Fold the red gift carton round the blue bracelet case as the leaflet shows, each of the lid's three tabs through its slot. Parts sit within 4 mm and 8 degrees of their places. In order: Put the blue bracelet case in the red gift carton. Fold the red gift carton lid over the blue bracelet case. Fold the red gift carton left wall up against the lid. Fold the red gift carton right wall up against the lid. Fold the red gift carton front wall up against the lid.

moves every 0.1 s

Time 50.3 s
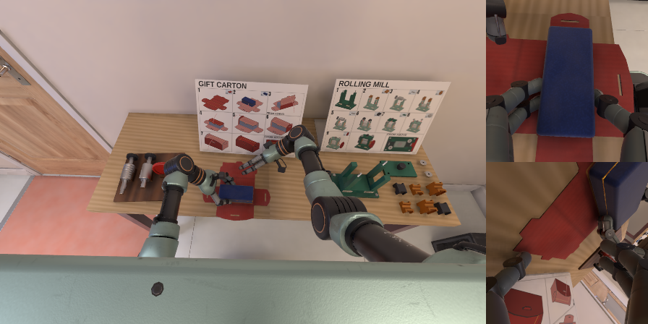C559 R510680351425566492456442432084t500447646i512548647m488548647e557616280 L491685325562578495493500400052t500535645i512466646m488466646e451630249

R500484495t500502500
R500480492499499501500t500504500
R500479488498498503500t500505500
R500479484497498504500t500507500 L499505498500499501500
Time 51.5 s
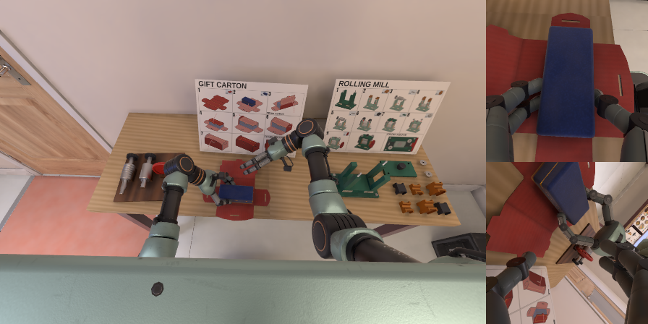C559 R511662343421559485464435433078t500453645i512548647m488548647e557621273 L491685325562578496493500400052t500535645i512466646m488466646e451630248

R501513528
R502522526
R501526517500500500500
R501528510
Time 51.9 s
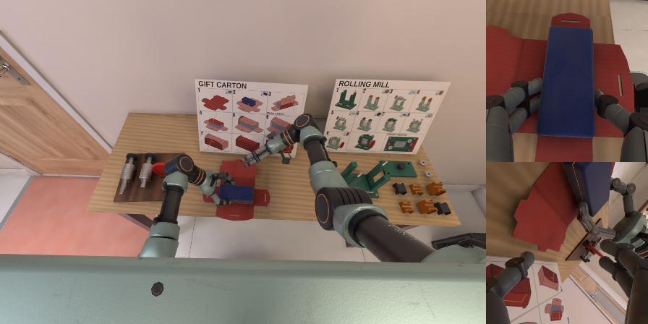C559 R511670353421559484464434434079t500451645i512548647m488548647e559612286 L491685324562578496493500400052t500535645i512466646m488466646e451630248

R500519505
R500507501
hold
hold
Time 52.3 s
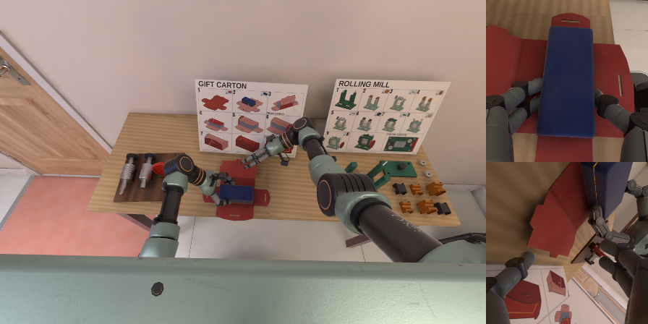C559 R512675354421559484464434434079t500451645i512548647m488548647e560608291 L491685324562578496493500400052t500535645i512466646m488466646e451630248

L499503499t500489498i500509499m500509499
L499501499t500499500i500501500m500501500
L499500499t500501500i500499500m500499500
L499499498t500502500i500497500m500497500
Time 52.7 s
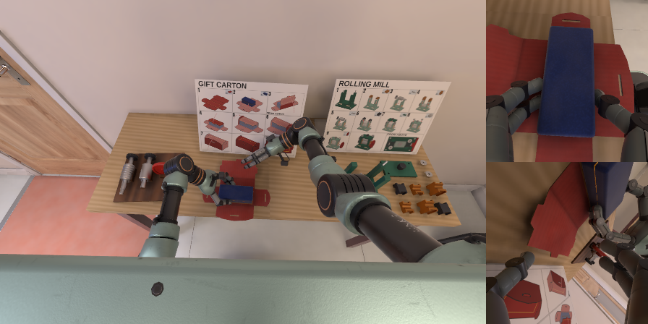C559 R512675354421559485464434434079t500451645i512548647m488548647e560608290 L491685324562579496493500400055t500537645i512465646m488465646e451630248

L497497498t500503500i500496500m500496500
L493495499t500507500i500492500m500493500
R499500498 L480494500t500511500i500489500m500489500
R499502497 L468495500500499500500
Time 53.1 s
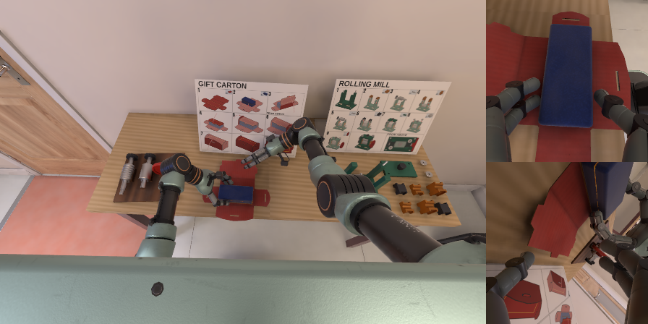C559 R511675354421559484464434434079t500451645i512548647m488548647e559608290 L487683324561579496493500400069t500544645i512458646m488458646e448630247

R498505496500501500500 L465498497502493500500
R497506495 L472502492503485501500
R498506492 L485505486504479501500
R499504489 L497507484505478500500
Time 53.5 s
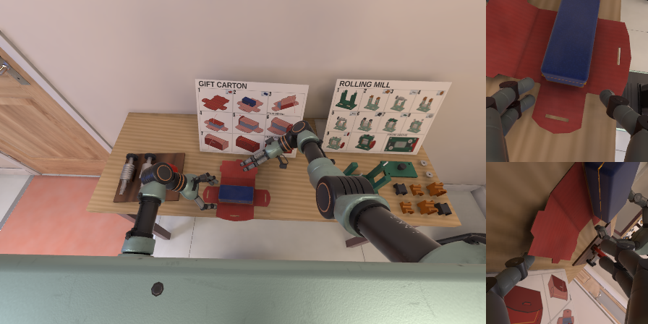C559 R511678352421559485463434434079t500451645i512548647m488548647e560609289 L476684322560579510512503401079t500549645i512453646m488452646e438630236

R500502488 L502509488504483500500
R500501489 L502509494502491500500
L501507498501496500500
R499499496t500500501 L500505499t500500501
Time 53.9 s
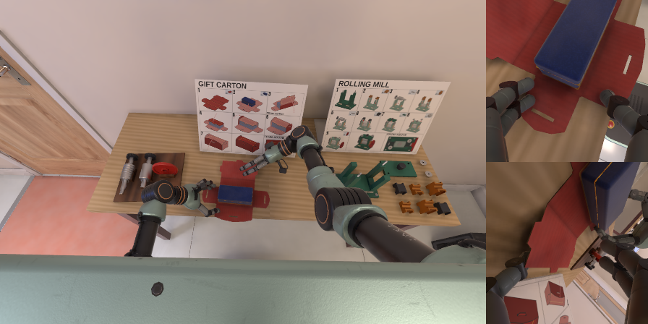C559 R510679349421559485463434434080t500451645i512548647m488548647e559613285 L476687320558578524529508405080t500549645i512453646m488452646e439630228

R498491491
R498483482 Lm500499501
R499478477500501501500 L500506498t500499501
R499478475499503501500 Lm500498501
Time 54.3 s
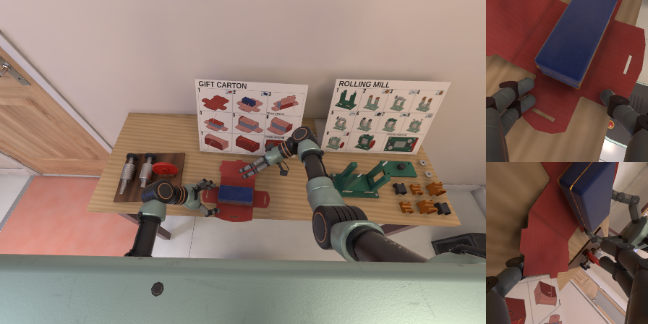C559 R510674344421559485463435434080t500451646i512548647m488548647e558620274 L476687320558578523529507404080t500550645i512453646m488453646e439630228

R497478474497507502500t500500499 Lt500499501
R496478472495512504500
R497483470494514505500
R497490468493514505500t500501500
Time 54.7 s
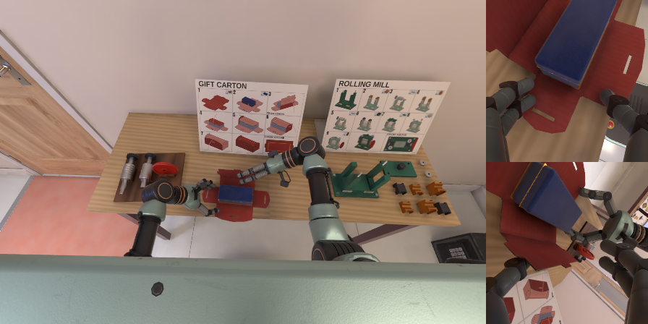C559 R508664332417555495456430444080t500450645i512548647m488548647e556628255 L476687320558578523529507404080t500550646i512453646m488453647e439630228

R497498471493513505500t500501500 Lt500498500
R497503475494512505500 Lm500497500
R498507483495510504500
R499509490496508503500 L500506499
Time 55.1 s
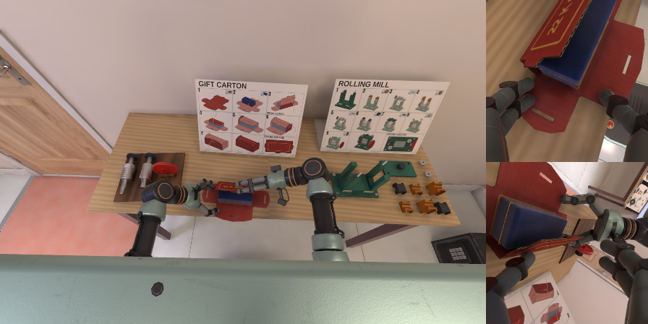C559 R507664322414551505452423457079t500452645i512548647m488548647e555630239 L476687320558578523529507404079t500549646i512453646m488452647e439630229

R500509495
R500509498
R500508499t500498501 L498501500
R500508500t500497501 L497496500500501501500
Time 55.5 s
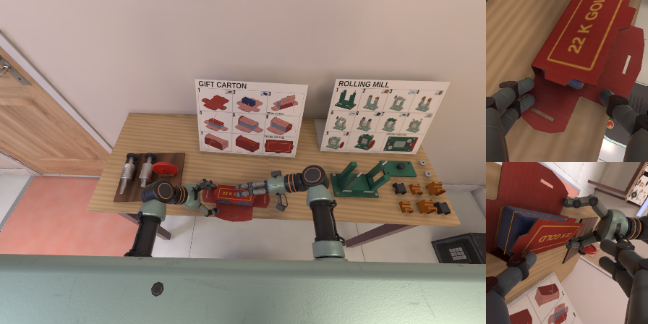C559 R507668320413549509452421461076t500454645i512548647m488548647e555630237 L475687320558578523529507405079t500549646i512453646m488451647e439630228

R499507500t500495501 L495489501505507501500
R499506500t500494500 L493483502510515501500t500501500m500501500
Rt500492500 L493485503516525501500
Rt500490500 L495489505522533502500
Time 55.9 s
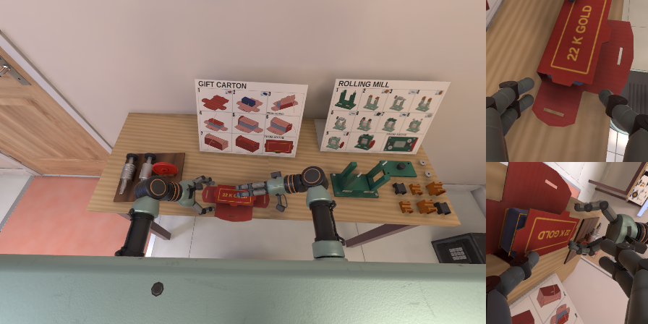C559 R507669320413549509452422461074t500457646i512548647m488548647e555630237 L473681321561576521508521402080t500548646i512453646m488451647e433629230

Rt500489500 L495492506525537502500m500501500
Rt500488500 L496492505525538502500
Rt500487500 L495492506526540502500
Rt500485499 L496492506525539502500
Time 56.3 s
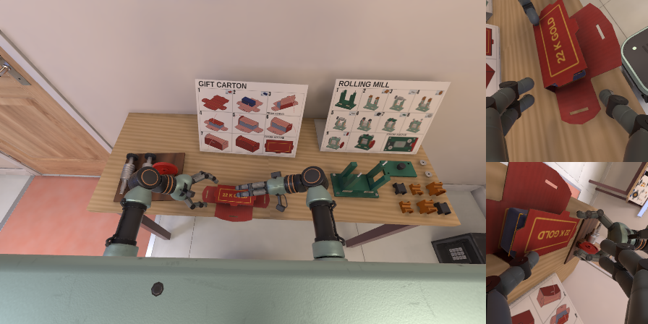C559 R507669320413549509451422461074t500456646i512548647m488548647e556630237 L472678323569572512457553427080t500549646i512453646m488451647e428629237

Rt500485499 L496492506526539502500
Rt500484499 L496493506525537501500
Rt500483499 L496495506523535501500
Rt500483499 L497498505520531502500
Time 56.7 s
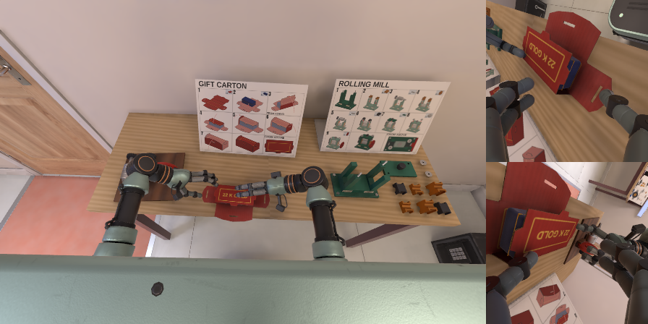C559 R507669320413549509451422461075t500455645i512548647m488548647e556630237 L470675326571571499430570482080t500549646i512453646m488451647e427628247

Rt500482498 L498504503514521502500
Rt500481498 L498508501507510501500
Rt500480498 L498507500502504500500
Rt500480498
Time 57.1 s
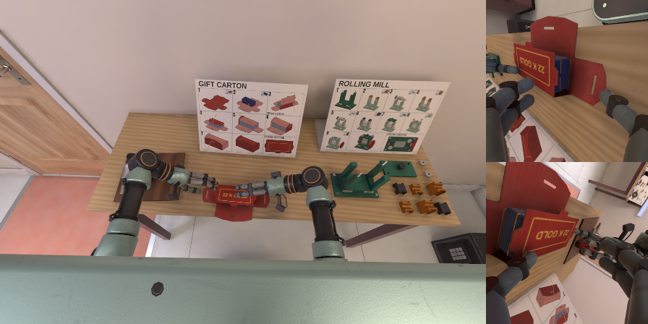C559 R507669320413549509452422461076t500454645i512548647m488548647e556630237 L469678326569572494428570506080t500549646i512453646m488451647e428628251

Rt500480498 L500501500
Rt500479498
hold
Rt500478498
hold
Rt500478497
Rt500478497 L501500501
hold
Rt500478497
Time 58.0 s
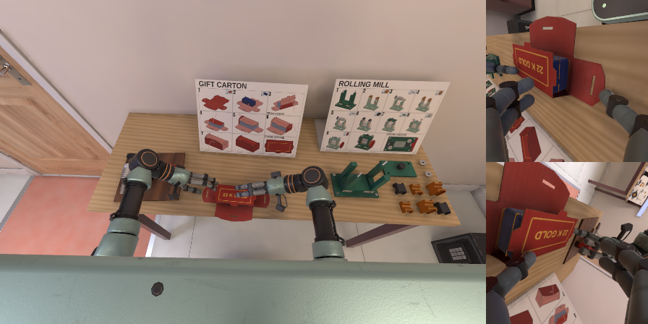C559 R507669320413549509452422461078t500453645i512548647m488548647e556630237 L469678327569572494428570506080t500549646i512453646m488451647e428628251

L500500501
hold
Rt500477497
R501506501 L502500499500499499500
R501505503 L504499496498497498500
R501504504 L506497490496494496500
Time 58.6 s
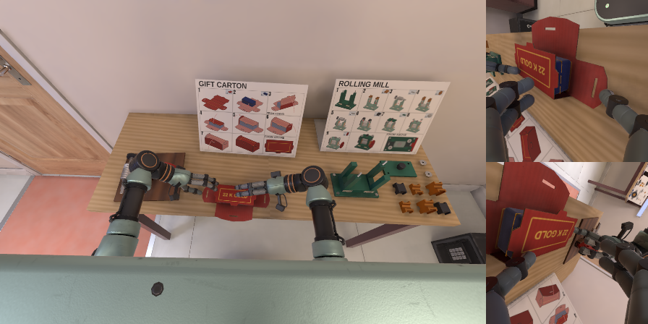C559 R507668321413549509452421461078t500452645i512548647m488548647e556630237 L470678326571570495430571502080t500549646i512453646m488451647e428628250

R501502506 L510496485494490493500
R501501505 L513496482493488490500
R502500503 L516496482493487489500
R502501500t500481497 L519497485493487490500
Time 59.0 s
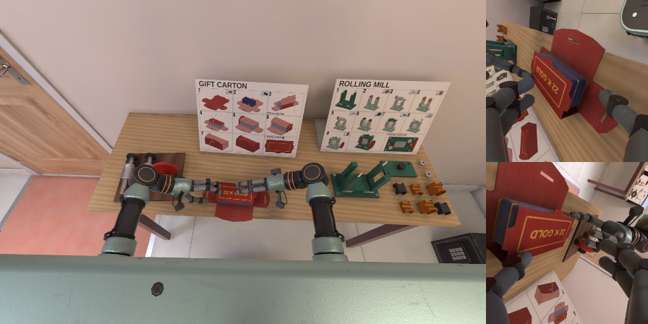C559 R507667322413549509452421461084t500447645i512548647m488548647e556630238 L476676318580560502441579483080t500549646i512453646m488452647e427629240

Rt500484497 L524498490492487490500
Rt500487498 L526500496493488490500
Rt500489498 L525501500494490491500
Rt500490498 L519501503496493494500
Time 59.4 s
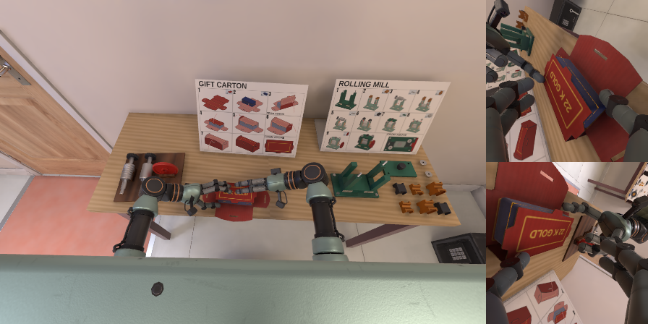C559 R507667322413549509452422461085t500445645i512548647m488548647e556630238 L486676317586549510456583467080t500549646i512453646m488452647e433630234

Rt500491499 L511500505498496497500
Rt500492499 L506499506
Rt500494499 L503499505
Rt500495499 L502499503
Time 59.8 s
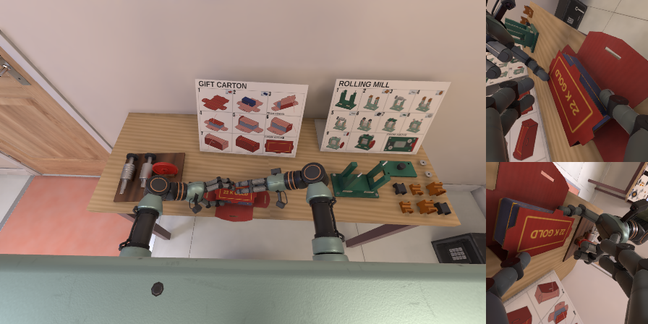C559 R507667322413549509452422461084t500447645i512548647m488548647e556630238 L488676319587548511458584465080t500549646i512453646m488452647e436630235

Rt500496500
Rt500496500 L501500500
Rt500497500
Rt500497500
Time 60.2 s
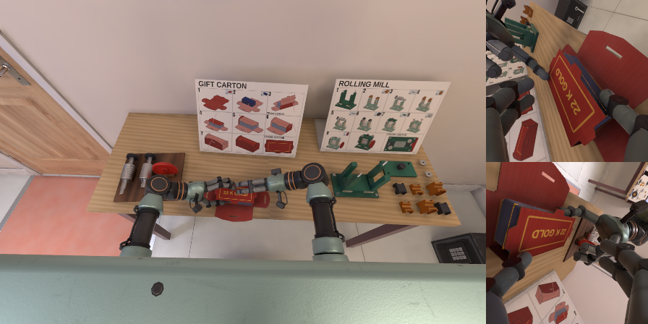C559 R507667322413549509452422461083t500448645i512548647m488548647e556630238 L488676319587548511458584465080t500549646i512453646m488452647e436630235

Rt500498500
hold
Rt500498500
Rt500499500
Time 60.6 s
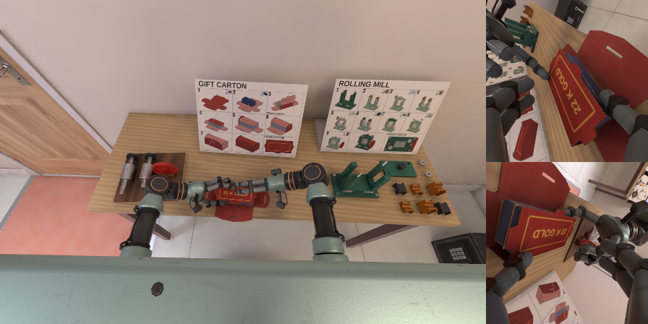C559 R507667322413549509452422461082t500449645i512548647m488548647e556630238 L488676319587548511458584465080t500549646i512453646m488452647e436630235

L500499499
Rt500499501 L500499498
Rt500499501
Rt500499501
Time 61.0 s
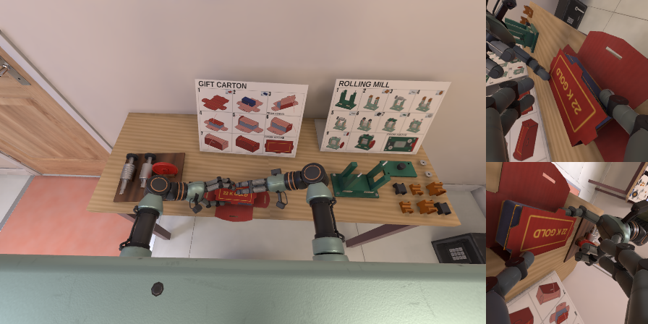C559 R507668322413549508452422461080t500451646i512548647m488548647e556630238 L488676319587548511458584465080t500549646i512453646m488452647e436630235

Rt500499500
hold
L498499497
L495499495500501501500
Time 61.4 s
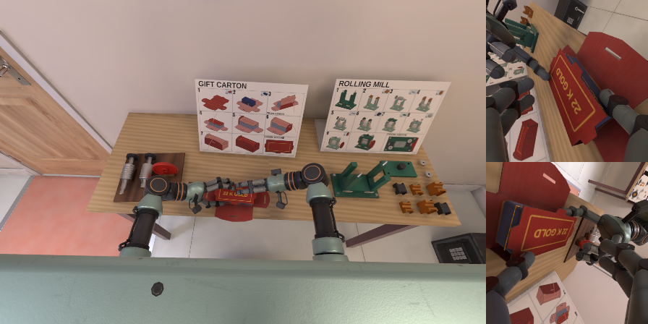C559 R507668322413549508452421462079t500452646i512548647m488548647e556630238 L488676318587548511458584465080t500549646i512453646m488452647e435630235

R500501500 L488499494502503503500
R500503500 L482498494504506505500
R500505499 L477497498506510507500
R499506499 L476498503507512509500
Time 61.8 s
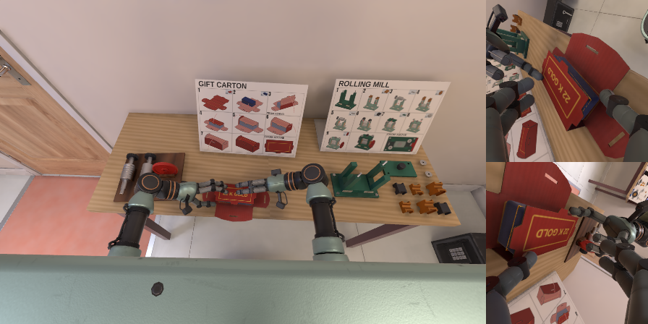C559 R507669322413549509452422461076t500455646i512548647m488548647e556630239 L480675317583555505447582476080t500549646i512453646m488452647e430629235

Rt500495499 L477500508507513510500
Rt500492499 L482502512507514510500
Rt500491500 L484503515508514510500
Rt500490500 L486504516508514510500
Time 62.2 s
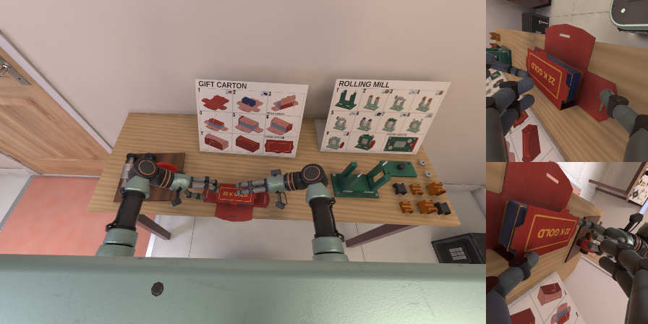C559 R507669322413549509451422461074t500457645i512548647m488548647e556630238 L472677322575566496434575497080t500549646i512453646m488452647e427629244

Rt500489500 L489504513506511508500
Rt500488500 L492502510504508506500
Rt500487500 L496501505502504504500
Rt500486500
